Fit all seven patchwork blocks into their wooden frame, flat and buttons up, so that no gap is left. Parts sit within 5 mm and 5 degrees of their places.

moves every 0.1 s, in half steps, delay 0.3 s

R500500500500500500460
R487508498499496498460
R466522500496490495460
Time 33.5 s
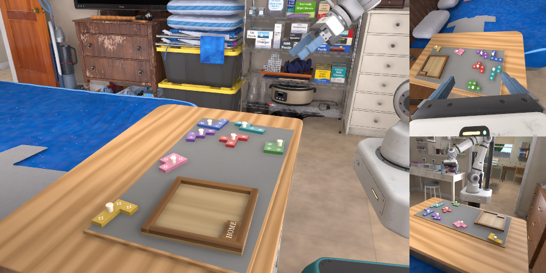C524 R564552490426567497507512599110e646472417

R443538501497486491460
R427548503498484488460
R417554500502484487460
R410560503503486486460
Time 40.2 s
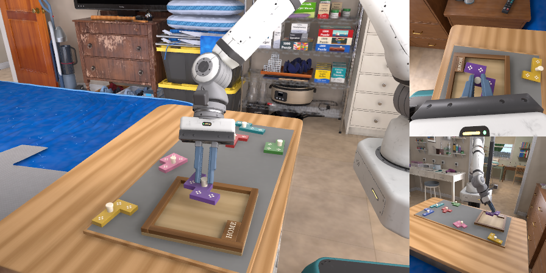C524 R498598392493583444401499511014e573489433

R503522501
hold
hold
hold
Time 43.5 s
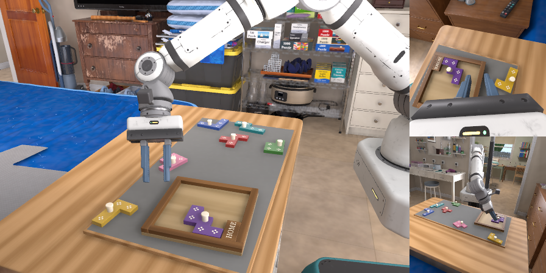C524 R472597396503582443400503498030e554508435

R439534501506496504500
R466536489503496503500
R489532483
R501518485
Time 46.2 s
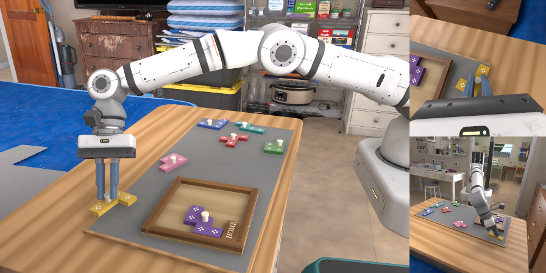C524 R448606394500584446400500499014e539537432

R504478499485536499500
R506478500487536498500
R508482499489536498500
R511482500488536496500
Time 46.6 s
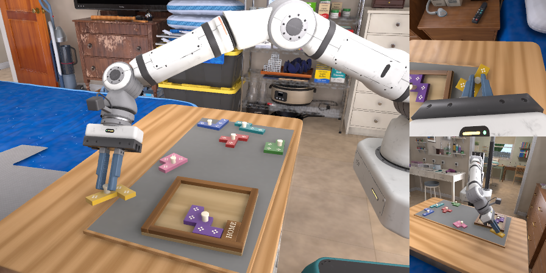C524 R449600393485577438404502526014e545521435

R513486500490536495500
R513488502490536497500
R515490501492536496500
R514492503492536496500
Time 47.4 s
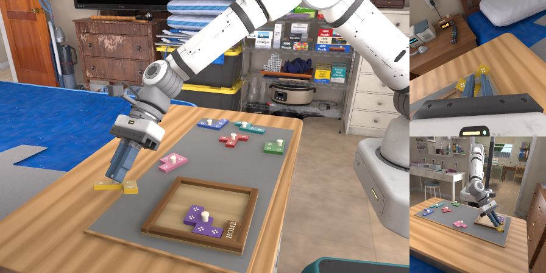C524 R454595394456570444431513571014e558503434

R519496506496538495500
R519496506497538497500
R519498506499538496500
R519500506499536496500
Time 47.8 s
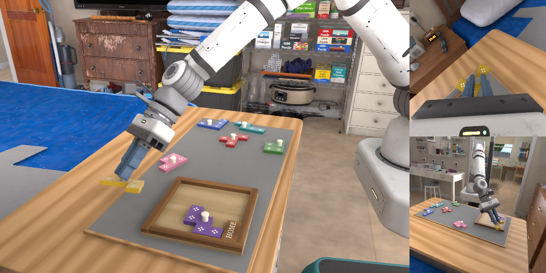C524 R457594395445570454450517585014e563498432

R521500505498538494500
R522500507501538496500
R522500507501538496500
R524500506501538496500
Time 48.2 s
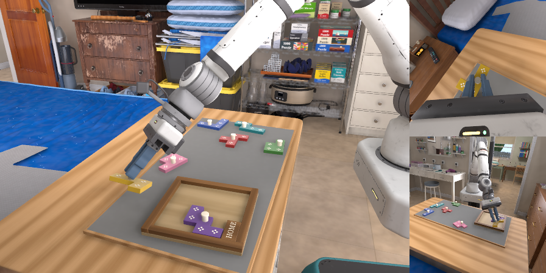C524 R461594397437571469476520595014e569493429

R524502508501538496500
R524502508500538494500
R524502508500538494500
R526504508500538494500
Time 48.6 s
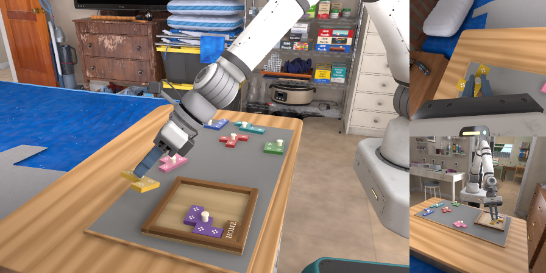C524 R466593398433573487504520598014e574490425

R525504506501536496500
R524504508501536496500
R524502508502538493500
R526504508501538491500
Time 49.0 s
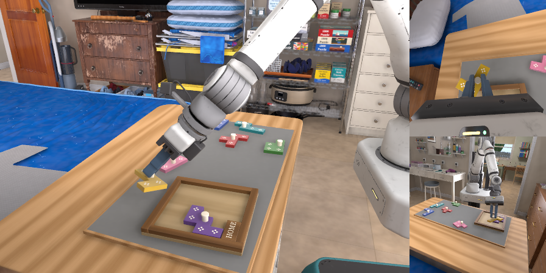C524 R471594400435576506531520593014e576488420

R525504506499538492500
R525506506500538494500
R525504506501538491500
R525506506501536491500
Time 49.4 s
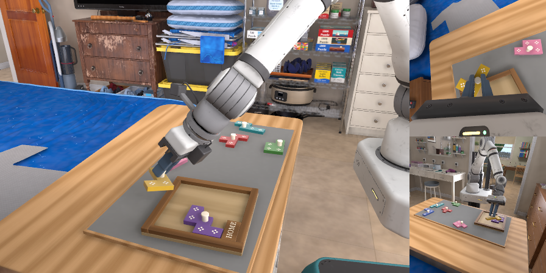C524 R477595401443579523556517581014e577489417

R525508506500536489500
R525510506500538489500
R525510504500538489500
R523512505498536490500
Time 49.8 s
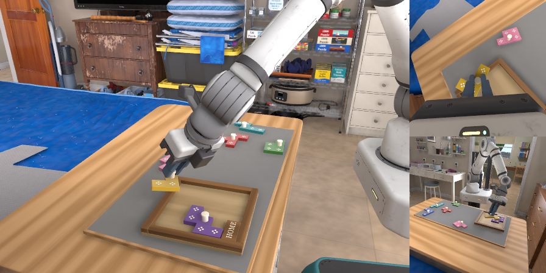C524 R482596402456581537577513563014e576491413

R520514503498534488500
R517522505500534487500
R511530502500530487500
R507536502499518492500
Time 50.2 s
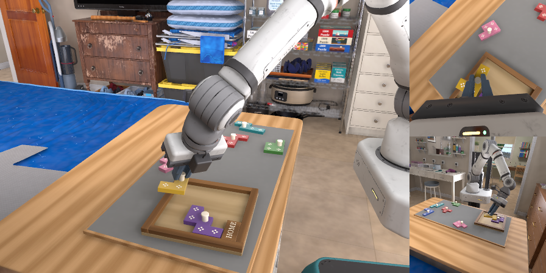C524 R488599403476585547593505537014e571496410

R503534501
R502520499
R500508500
hold
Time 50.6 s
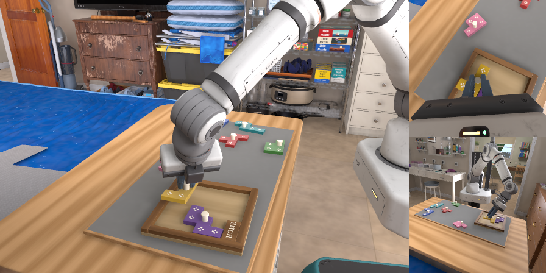C524 R489605404488586550597499524014e567501408

hold
R503502501500498500500
R505506502500496500500
R504508501
R502510499
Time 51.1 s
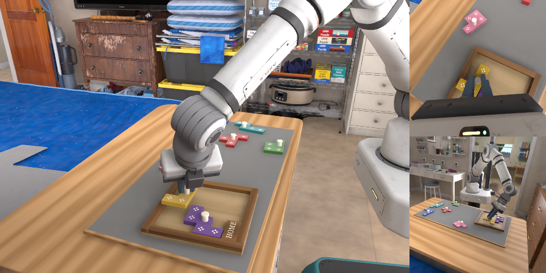C524 R489607404488586550597500524014e566502408

R500512500
R500512500
R500510500
R502510499
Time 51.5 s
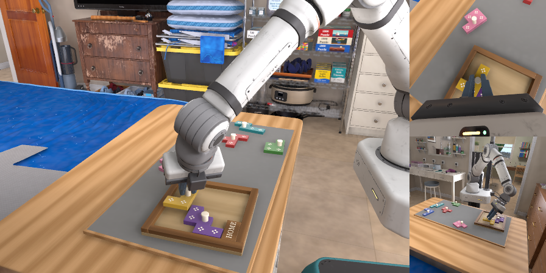C524 R490609404487586549597500525014e566502407

R501508502
hold
R500500500
hold
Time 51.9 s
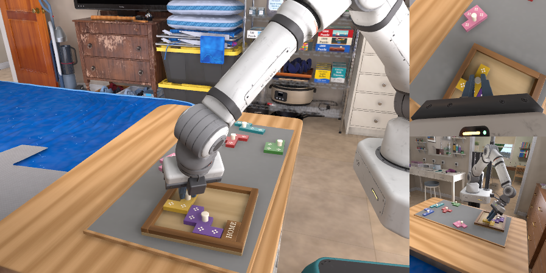C524 R490611404487586549597500525014e565503407

R500500500500498500510
R500500500500500500508
hold
hold
R502496499
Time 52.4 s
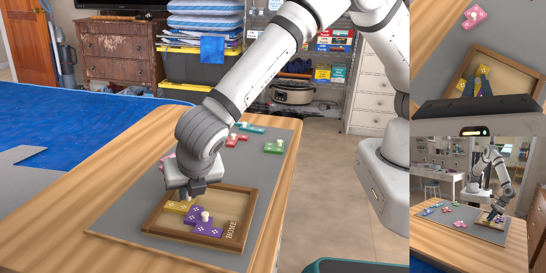C524 R490611404487586549597500526014e565503407

R502478495
R504458494501500502508
R511446513499502504500
R520446537498504505500
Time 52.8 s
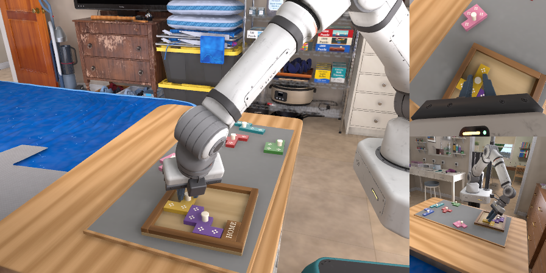C524 R490611404487586549597500525022e565503407

R529458568499510503500
R537474591500514500500
R541488602502518499500
R541492607502518499500
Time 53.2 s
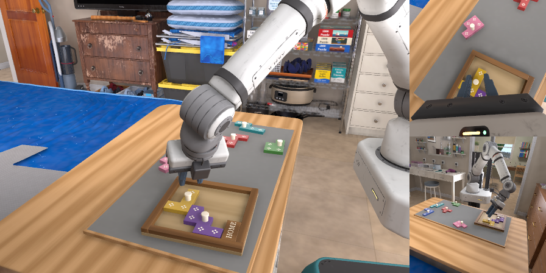C524 R492602407486586549597502524030e570497410

R540496605501518497500
R540500605501520497500
R540502605502522499500
R539502603500522500500
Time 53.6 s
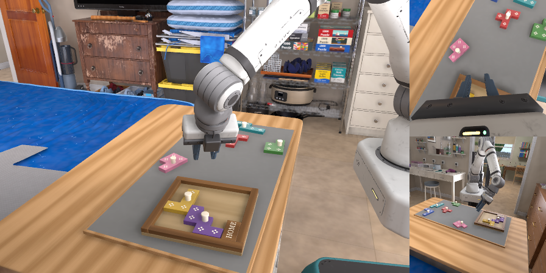C524 R500598427492586551599502513030e575489421

R540504605500522500500
R539506603500524500500
R538510601500524500500
R538512599502524499500
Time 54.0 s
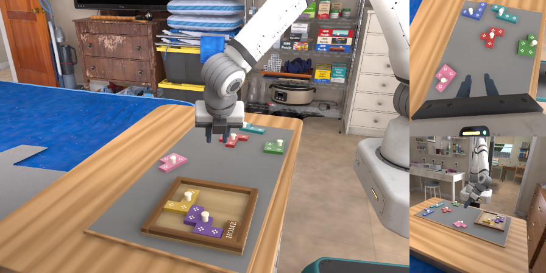C524 R510598452501586551600501496030e579485433

R533520586502522499500
R525528570501518497500
R517534547501510497500
R509534531
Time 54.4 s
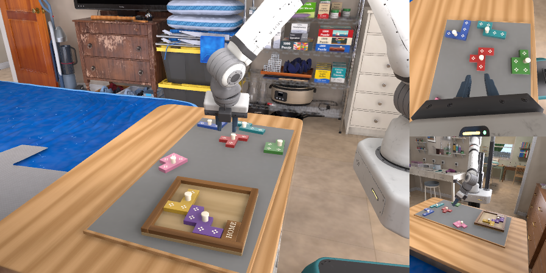C524 R518600473510586550598501478030e579484442

R505522513
R501508504500500500500
hold
hold
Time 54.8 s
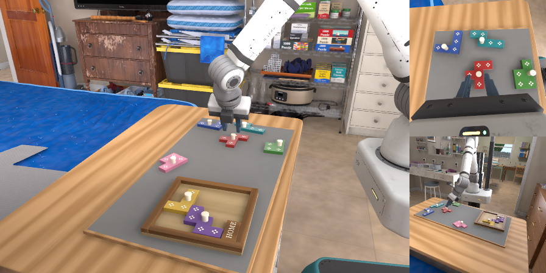C524 R521607482514585550596500472030e576487446

R504512505
R508522510
R507526514
R504520511500500500470
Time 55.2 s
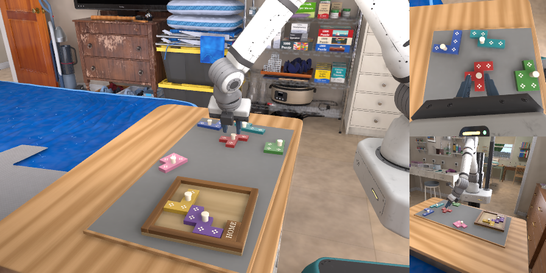C524 R521608482514585550596500472030e575487446

R503512508
hold
R501500502
hold
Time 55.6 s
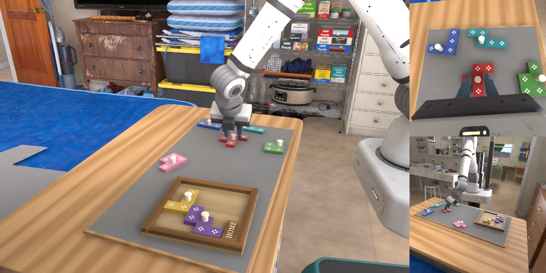C524 R523613485514585550596500472025e573489448

R500500500
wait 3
R500478500
R499456498
R496440489499490504500
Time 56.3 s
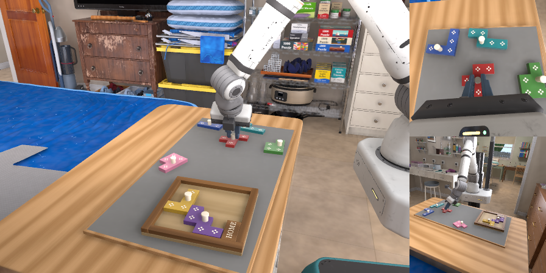C524 R523613485514585550596500472014e572489448

R492438473498480507500
R488450455500470506500
R486468443499466503500
R483482434498462501500
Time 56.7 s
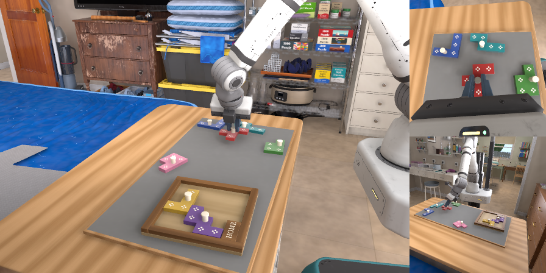C524 R522606484512586550597501474014e578485447

R482488432500462500500
R484492431500460500500
R484494431500460500500
R483494430498462501500
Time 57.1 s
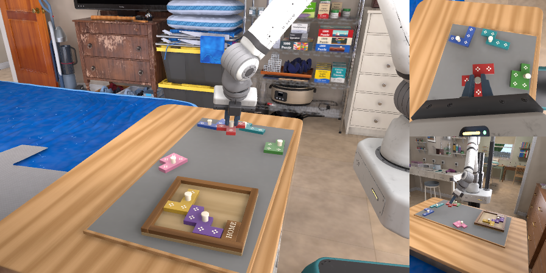C524 R519598473498586550600504498014e586480442

R483498430499462498500
R483500430499462498500
R482498428500462500500
R484498427500462500500
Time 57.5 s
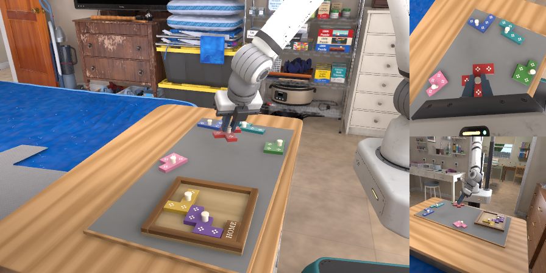C524 R516596459483586548596504526014e590478436

R484500427500462500500
R484500425500460500500
R484500425500460500500
R483502423500462500500
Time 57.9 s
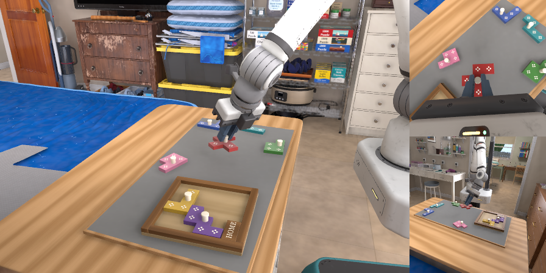C524 R512596443472586542585503552014e592477432

R483502423500462500500
R484502421503462501500
R484504421503462501500
R483508419501462502500
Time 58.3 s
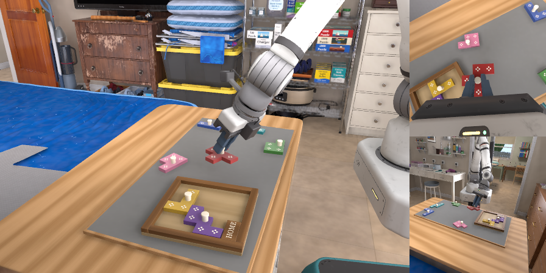C524 R508596428461586532567503574014e593478428

R484510421501462502500
R488520430502466499500
R489532445503474497500
R493540469501486497500
